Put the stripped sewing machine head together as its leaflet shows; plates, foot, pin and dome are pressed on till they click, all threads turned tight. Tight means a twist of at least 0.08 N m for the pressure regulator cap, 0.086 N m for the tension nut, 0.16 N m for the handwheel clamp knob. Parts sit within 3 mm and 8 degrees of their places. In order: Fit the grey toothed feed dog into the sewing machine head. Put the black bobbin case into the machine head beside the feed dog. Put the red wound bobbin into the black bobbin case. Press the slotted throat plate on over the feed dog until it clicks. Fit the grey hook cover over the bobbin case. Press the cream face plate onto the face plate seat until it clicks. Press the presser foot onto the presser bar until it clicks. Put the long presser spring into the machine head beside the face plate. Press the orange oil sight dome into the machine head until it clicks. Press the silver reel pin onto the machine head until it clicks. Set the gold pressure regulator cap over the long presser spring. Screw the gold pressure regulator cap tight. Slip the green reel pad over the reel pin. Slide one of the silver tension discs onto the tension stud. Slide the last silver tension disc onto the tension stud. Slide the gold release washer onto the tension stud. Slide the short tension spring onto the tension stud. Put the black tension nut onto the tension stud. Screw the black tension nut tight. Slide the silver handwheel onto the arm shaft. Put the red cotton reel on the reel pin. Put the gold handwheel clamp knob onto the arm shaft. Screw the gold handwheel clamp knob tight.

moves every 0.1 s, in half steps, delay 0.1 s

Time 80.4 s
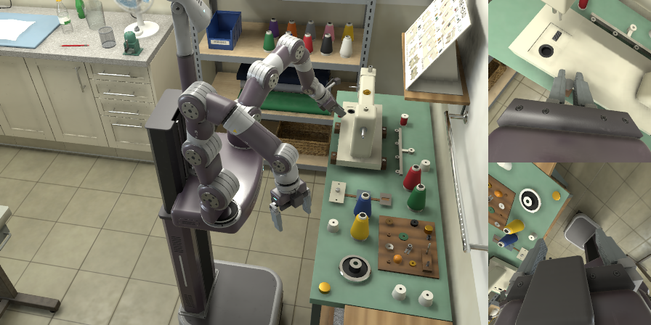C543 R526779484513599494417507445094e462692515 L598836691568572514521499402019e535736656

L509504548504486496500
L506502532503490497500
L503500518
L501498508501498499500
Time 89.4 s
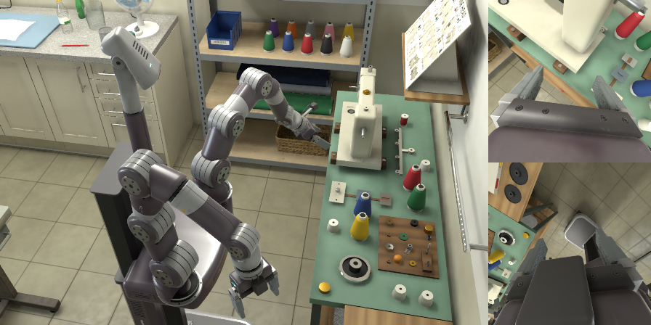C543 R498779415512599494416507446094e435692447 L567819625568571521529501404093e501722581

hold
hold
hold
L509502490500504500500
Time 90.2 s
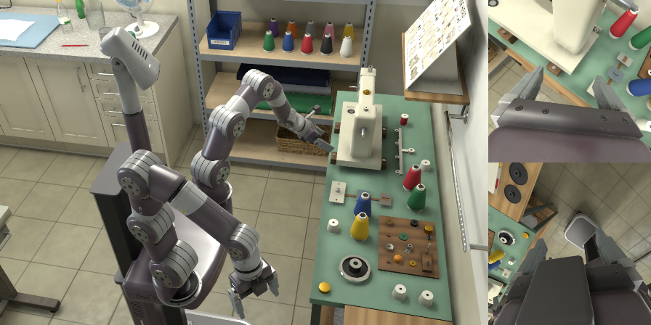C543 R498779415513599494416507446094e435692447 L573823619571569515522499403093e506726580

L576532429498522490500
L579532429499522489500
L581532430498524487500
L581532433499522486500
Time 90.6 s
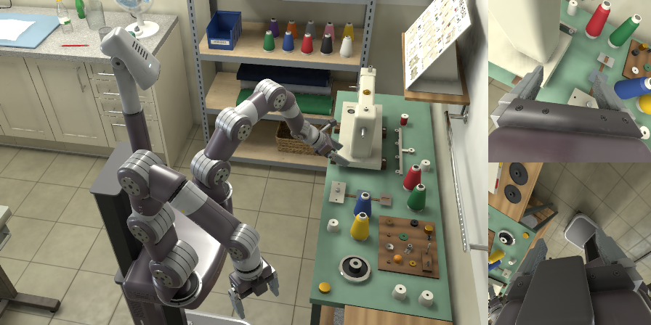C543 R498779415512599494416507446094e435692447 L588829606576565504508497400093e514734579

L580534434501522487500
L579534431502522486500
L577530432500520484500
L568530435500518484500
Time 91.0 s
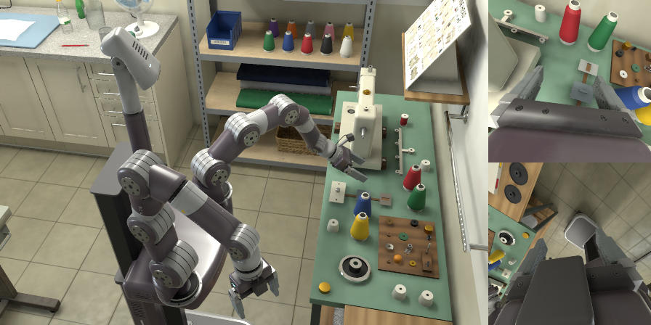C543 R498779415513599494416507446094e435692447 L606837592581557490490497401093e524747575

L559526440502518486500
L544520451502514489500
L526512464502508491500
L516506476501504493500
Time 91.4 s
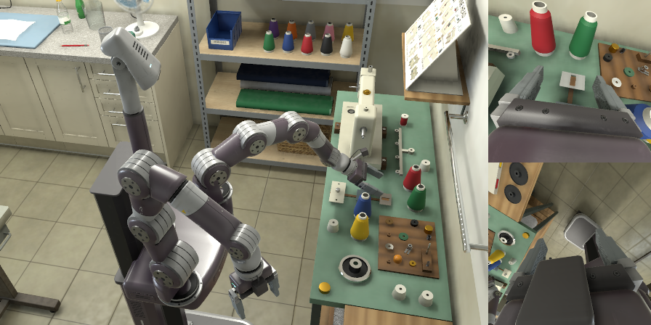C543 R498779415512599494416507446094e435692447 L620844578584549479477499403093e532762570

L508504485501504496500
hold
L500498497
hold
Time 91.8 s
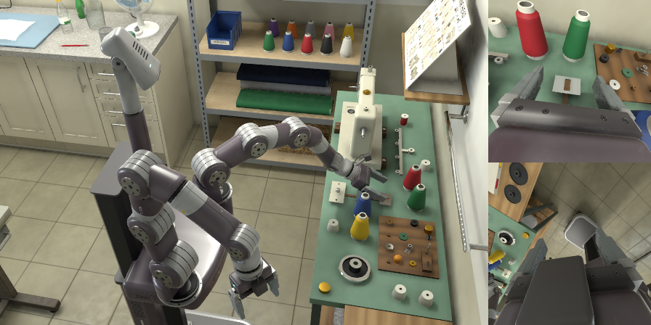C543 R498779415512599494416507446094e435692447 L622845576585548478475500403093e532764569

hold
hold
L503504497500500500495
L508512494500500500484
L514520494
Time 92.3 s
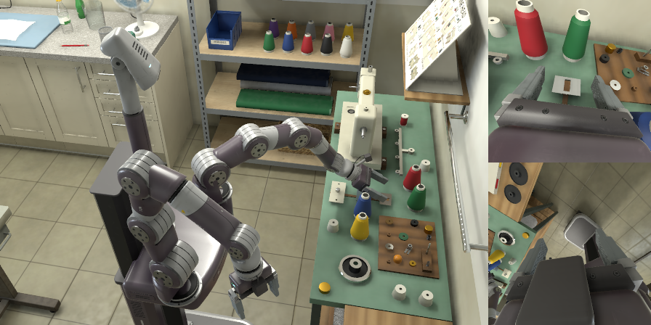C543 R498779415512599494416507446094e435692447 L623846575585548478475500403077e532765569

L514526494
L508528497
L501522499
L499516499
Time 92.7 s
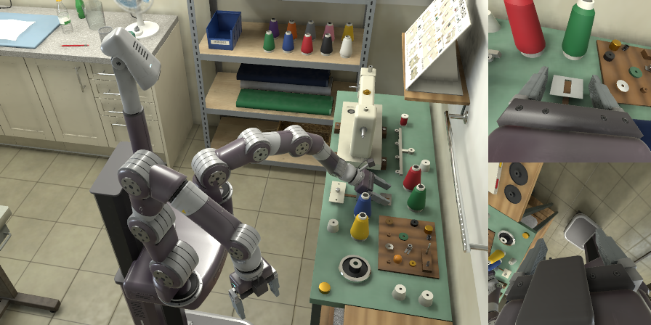C543 R498779415512599494416507446094e435692447 L626853574585548478475500403077e534774568

L499508499
hold
L499498499
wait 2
L499496499499500499460
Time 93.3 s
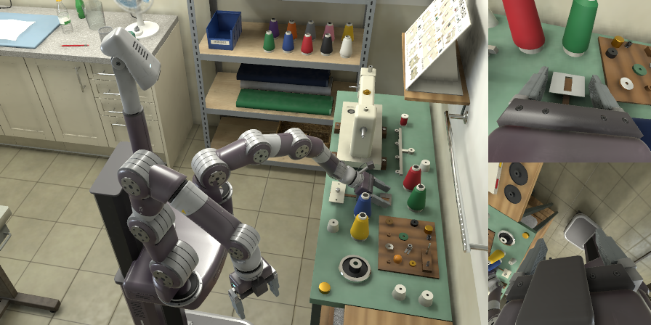C543 R498779415512599494416507446094e435692447 L626855574585548478475500403077e534775568

L499496499499500499460
L497498500500500500460
L497498500500500500490
L497496500500500500490
L499488499500500500490
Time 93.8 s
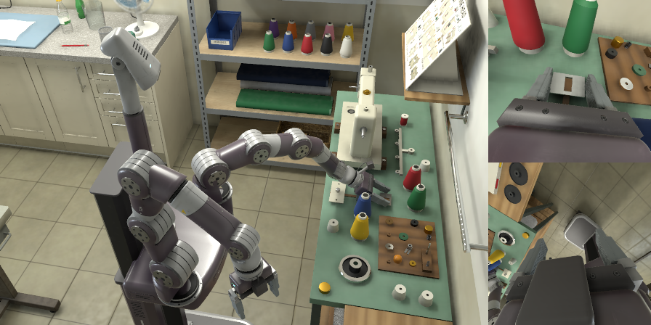C543 R498779415512599494416507446094e435692447 L626855574585547478475500403062e534776568

L499480499
L497474497
L497474497
L499478499
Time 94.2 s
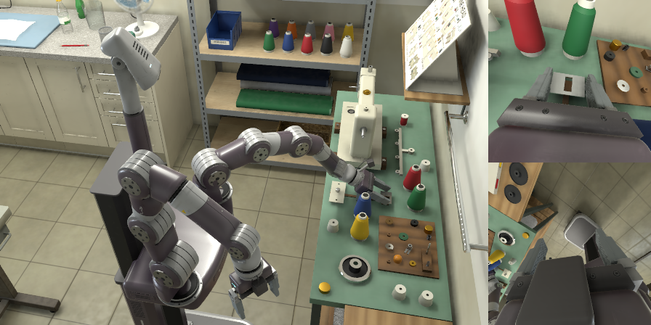C543 R498779415512599494416507446094e435692447 L626851574585547478475500403062e534771568

L499486499
hold
hold
hold
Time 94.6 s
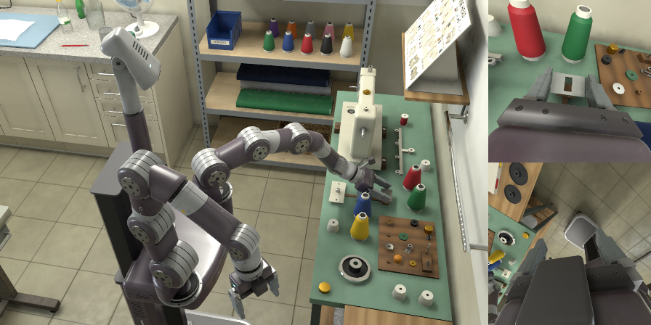C543 R498779415512599494416507446094e435692447 L626849574585547478475500403062e534770568

L488492505
L475486513499500501500
L459478525495500503500
L443472535493500505500
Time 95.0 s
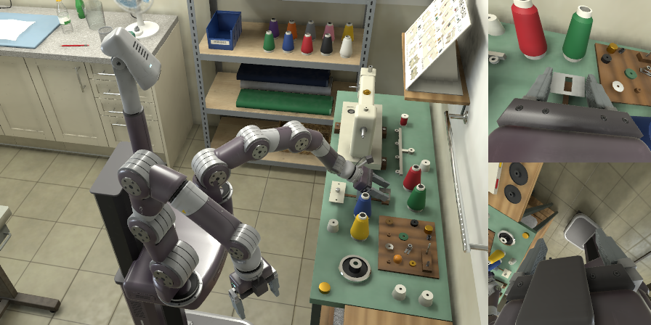C543 R498779415512599494416507446094e435692447 L622847577585548477475499403062e532765570

L426466541492502506500
L419464543492502506500
L415462542492500506500
L412462539492500506500
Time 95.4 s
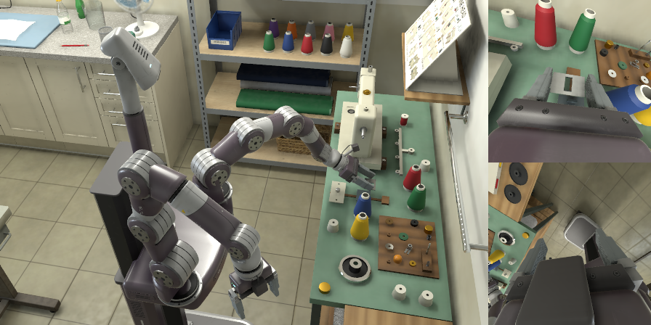C543 R498779415512599494416507446094e435692447 L609841585583549475475493403062e526756577

L412462536492500506500
L410462535493500505500
L410462532493500505500
L410462529493498505500
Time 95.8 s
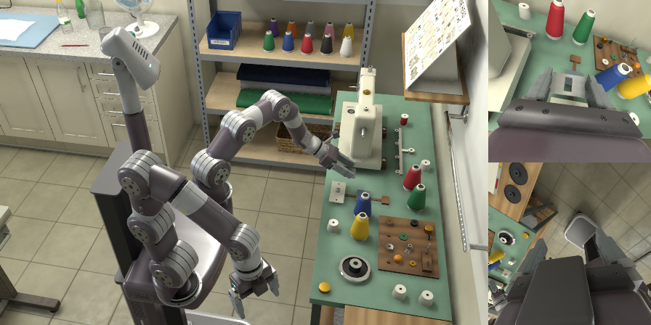C543 R498779415512599494416507446094e435692447 L587832594581551473477486404062e512742585

Re500502500 L418464526493498505500e452454524
L426468523
L444476518497500503500
L461484511497500503500
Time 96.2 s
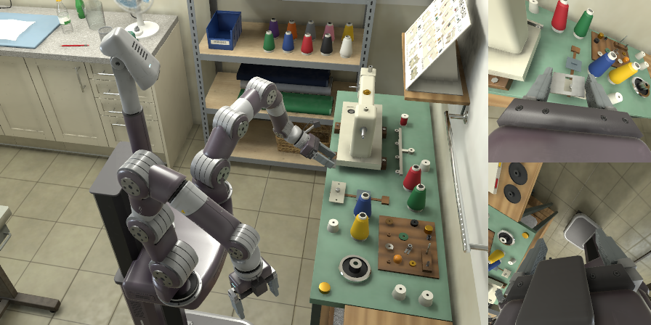C543 R498779416512599494416507446094e435692447 L570825600581552472479481404062e502734589

L476490506
L485492502
hold
hold
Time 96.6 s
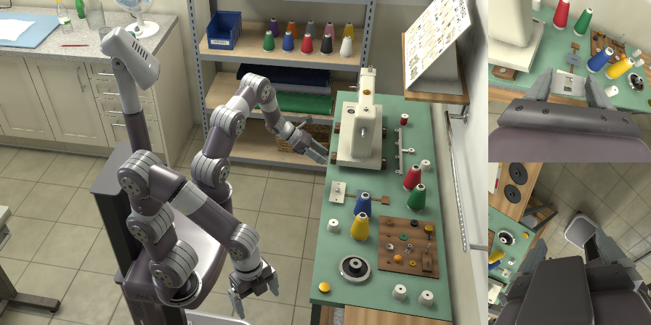C543 R498779415512599494416507446094e435692447 L566823602580553472479480404062e500732590

hold
B500502500
B501510500
B503520500
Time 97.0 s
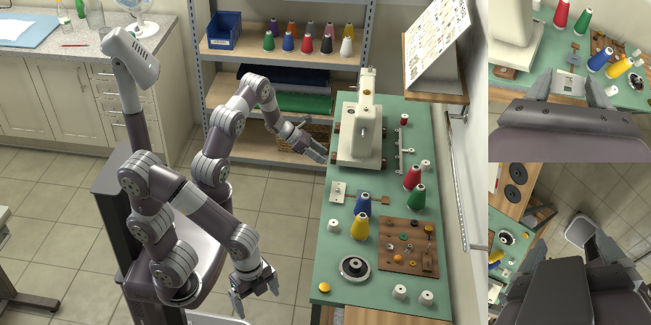C543 R498780416513599494416507446094e436692448 L566823602580553472479481404062e501732592

B505530500
B506540500
B507548500
B508555500
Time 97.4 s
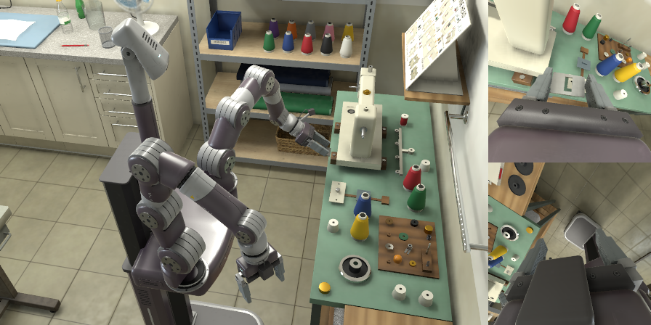C543 R504779432513599494416507446094e441692464 L572823618580553472479480404062e506732607

L499498501 B509560500
B509562500
B509564500
B509564499
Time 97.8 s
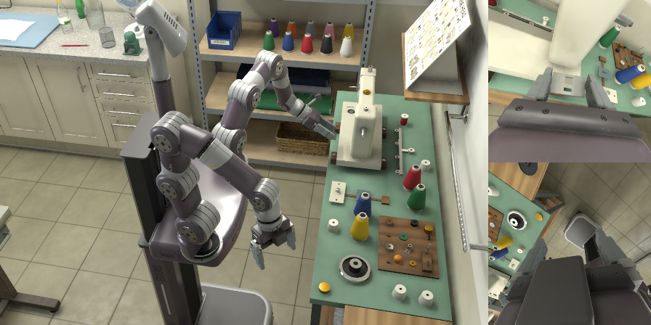C543 R514779458512599494416507446094e451692490 L582823645580553471479480404062e516732633

B509562499
B509558500
L498496496500498500500 B508553500
B507547500
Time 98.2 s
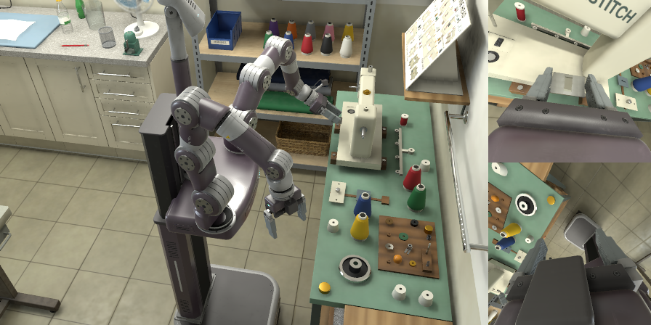C543 R522779481512599493416507446094e458692509 L590824666580553471479480404062e523732652

B505538500
B504528500
B503518500
B501508500
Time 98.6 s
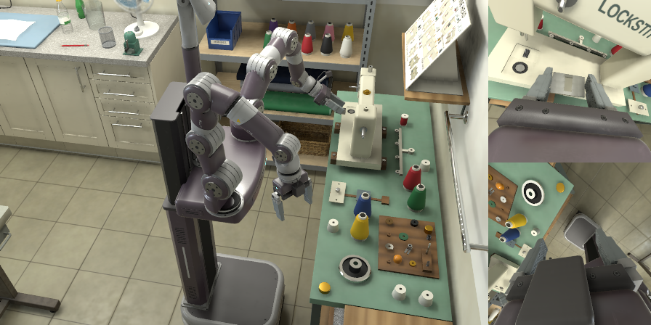C543 R528779496512599493416507446094e465692527 L596824682580553472480480404062e530731669

hold
hold
hold
hold
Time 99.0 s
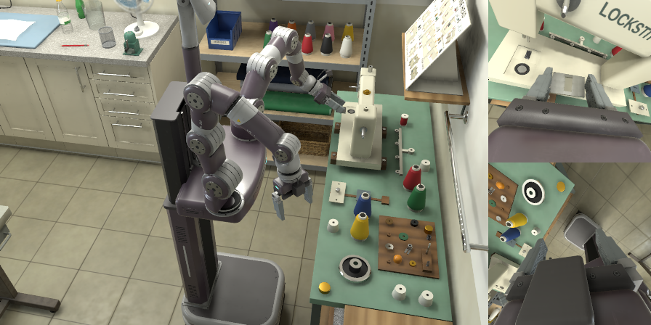C543 R528779495512599494416507446094e465692527 L596823681580553472480480404062e530732670

hold
hold
hold
hold
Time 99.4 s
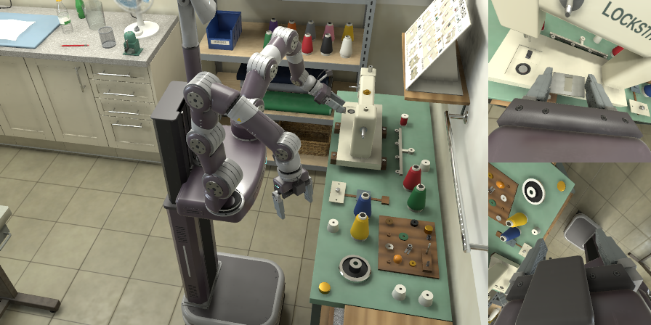C543 R528779496512599493416507446094e465692527 L596823682580553472480480404062e530732670

hold
L505504510501500499500
L514512523505500497500
L528526544511500494500
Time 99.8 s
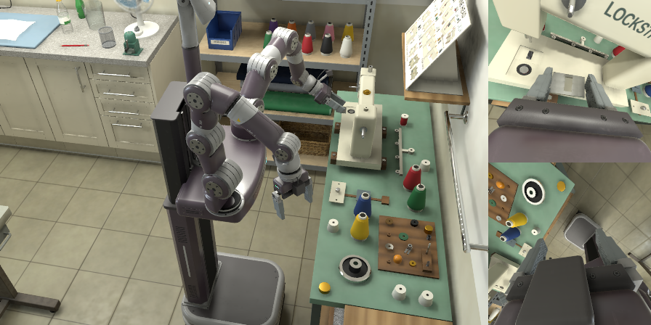C543 R528779496512599494416507446094e465692527 L597824683580553472479481404062e530733671

L540538560514500491500
L545544570515498489500
L544544568518498489500
L533534553516498491500
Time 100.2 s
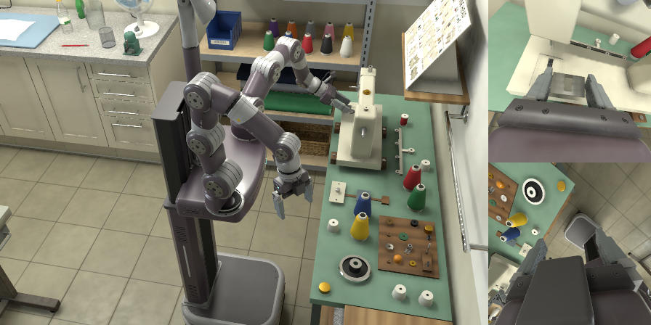C543 R528779496512599494416507446094e465692527 L607835698584549477477493403062e535750677

L523522537511498494500
L514512523507498495500
L508506512
L503502505
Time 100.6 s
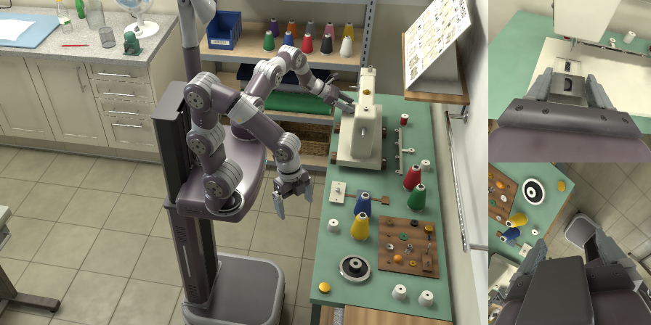C543 R528779496512599494416507446094e465692527 L611839704586547480478499402062e536757679

hold
hold
L497496497501500499500
hold
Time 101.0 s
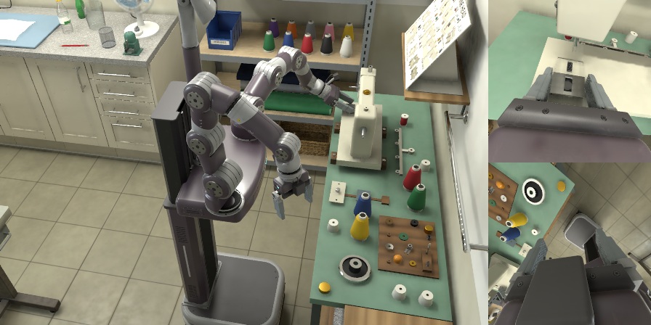C543 R528779496512599493416507446094e465692527 L611839704586547481478500402062e536757679

hold
hold
L511500496
L525500493
L539502489
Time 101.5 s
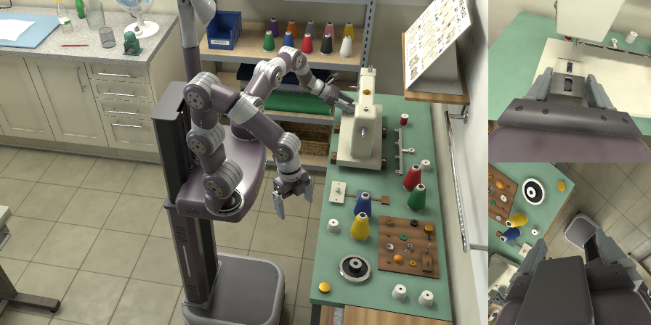C543 R528779496512599493416507446094e465692527 L613839704586547481478500402062e538759678

L552504487500498500500
L546504487
L536502489
L519502493500500500500
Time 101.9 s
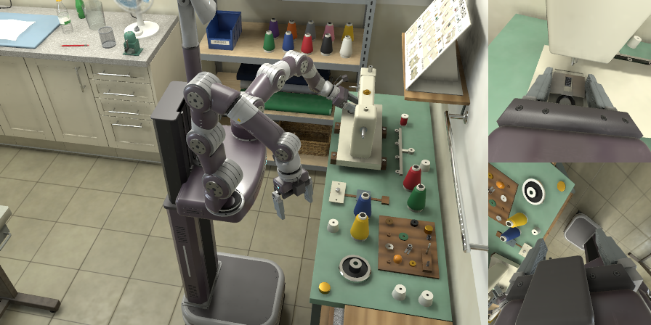C543 R528779496512599494416507446094e465692527 L622840702586547481479500402062e542762676

L505504497
L500502500
hold
hold
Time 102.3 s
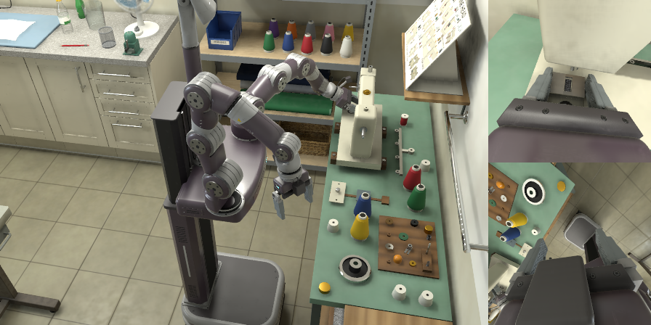C543 R528779496512599494416507446094e465692527 L625842701586547481479499402062e543764675

hold
hold
L497496497
L496498496
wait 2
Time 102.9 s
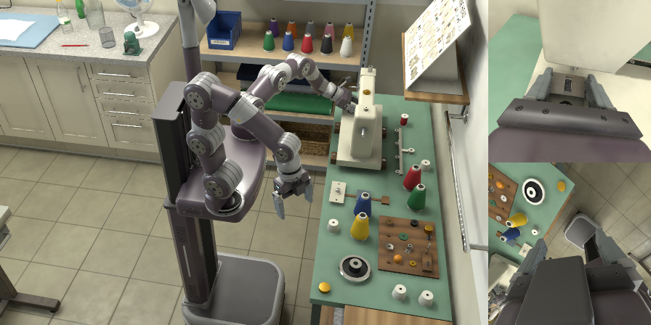C543 R528779496512599493416507446094e465692527 L624842701586547481479500402062e543764675

hold
L499498499
L499500499
L499500499
L499500499
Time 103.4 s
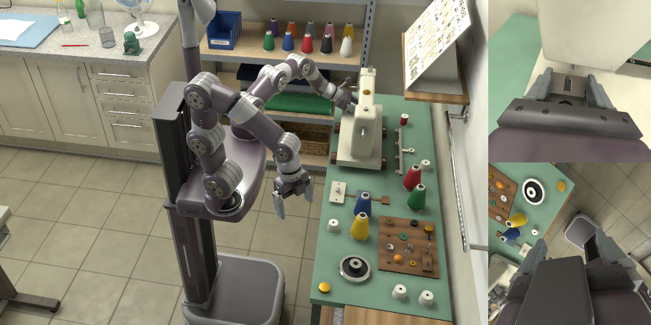C543 R528779496512599493416507446094e465692527 L624842701586547481479500402062e543764675

L499500499
hold
hold
L499500499500500500510
L499500499500500500507
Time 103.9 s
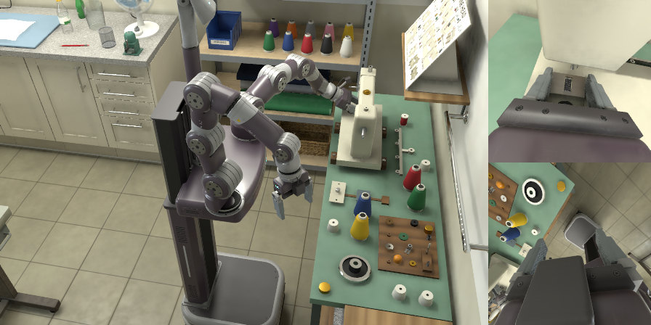C543 R528779496512599494416507446094e465692527 L624842701586547481479500402062e543765675

hold
hold
hold
L500496497
L500492497
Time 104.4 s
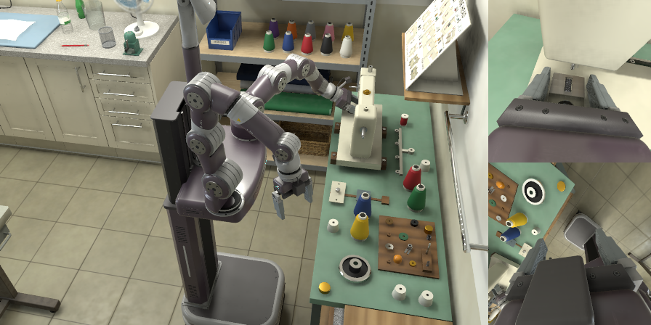C543 R528779496512599493416507446094e465692527 L624842701586547481479500402069e543765675

L500488497
L499488499
hold
hold
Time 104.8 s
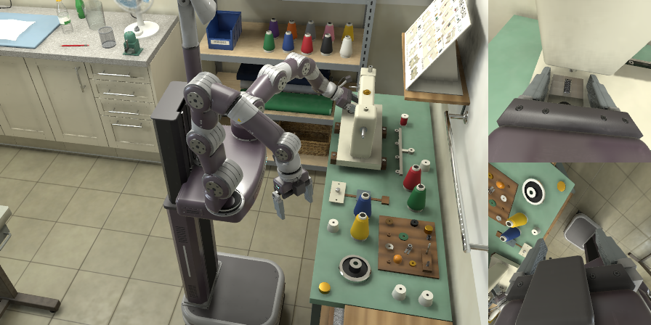C543 R528779496512599494416507446094e465692527 L625841701586547481479500402069e543763675

L499498499500500500460
L499498499500500500460
L499496499501500499460
hold
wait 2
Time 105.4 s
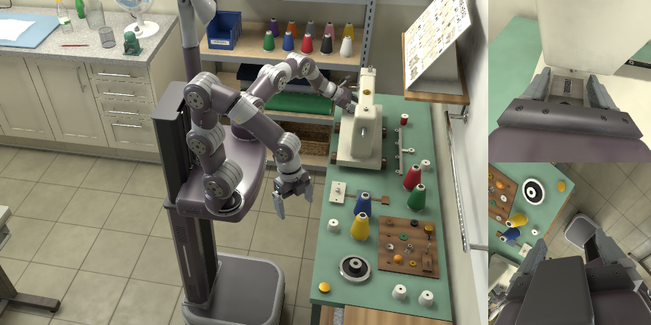C543 R528779496512599493416507446094e465692527 L625840701586547481479500402054e543763675

L499498499500500500487
hold
hold
L499500499
L499504499
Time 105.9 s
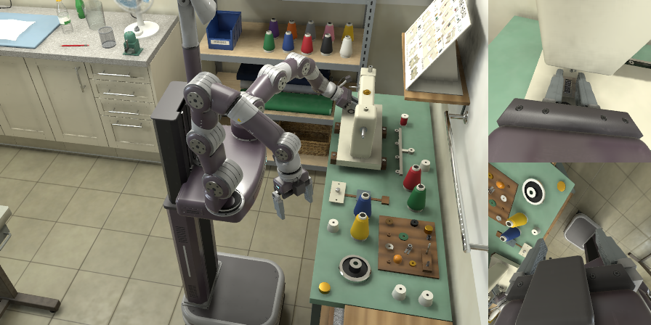C543 R528779496512599493416507446094e465692527 L625841701586547481479500402026e543764675

L499508499
L499506499
hold
hold
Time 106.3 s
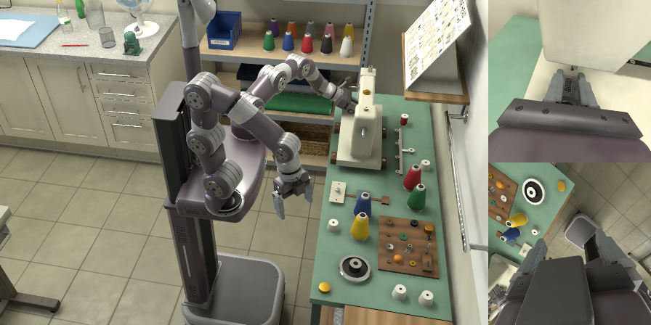C543 R528779495512599494416507446094e465692527 L625842701586547481479500402026e543765675

L500506497
L500510497
L498516496500500503500
L498522496
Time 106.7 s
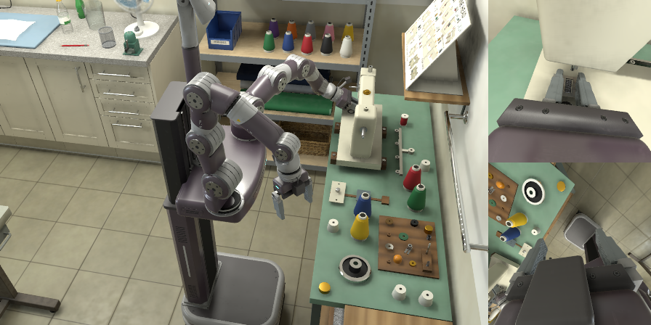C543 R528779495513599494416507446094e465692527 L625842701587546481478500402026e543765675

L498526496
L498532496
L498534496
L498536496
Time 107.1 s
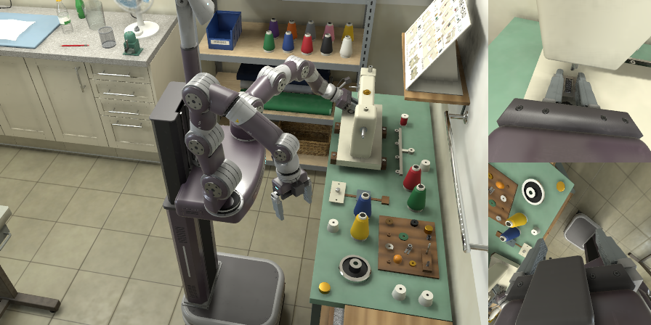C543 R527779495513599494416507446094e465692527 L625842701587545481478501402026e543767676

L498538496
L498540493
L498540493
hold
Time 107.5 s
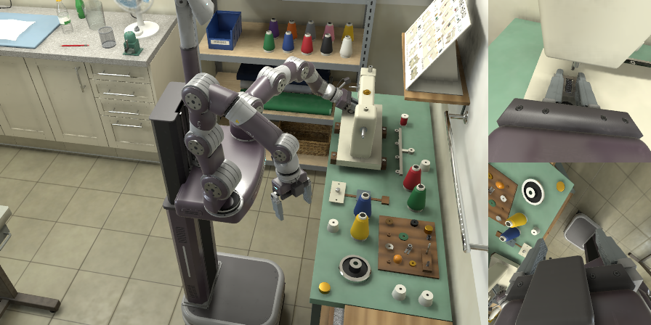C543 R527779495513599494416507446094e465692527 L625842701588544481479501402026e543768676

hold
L498534496
L498526496
L498518496
L498512496
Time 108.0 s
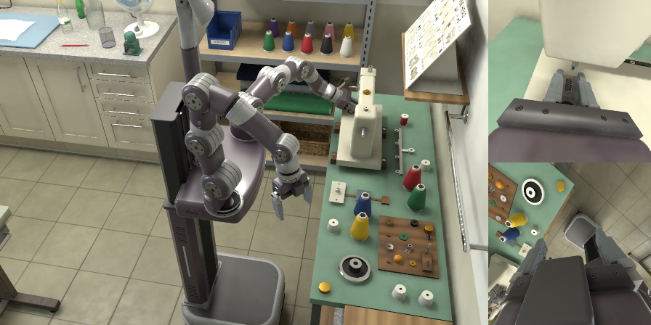C543 R527779495513599494416507446094e465692527 L625842701587545481479500402026e543767676

L498506496
L498502496
hold
hold
